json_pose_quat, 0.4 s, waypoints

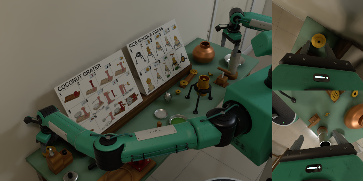R 544 -347 224, 0 0 -100, 97 -25 0, 104. L 591 747 65, 17 13 -98, 58 -81 -1, 53. Base. Camera -373 916 1111, 64 -44 -63, -56 -83 0
{"right": {"position": [0.544, -0.347, 0.224], "rotation": [0.001, -0.790, -0.613, -0.003], "gripper": 0.104}, "left": {"position": [0.591, 0.747, 0.065], "rotation": [0.037, -0.947, -0.302, -0.104], "gripper": 0.053}, "base": [0.000, 0.000, 0.000]}

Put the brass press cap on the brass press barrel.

{"left": {"position": [0.598, 0.745, 0.034]}}
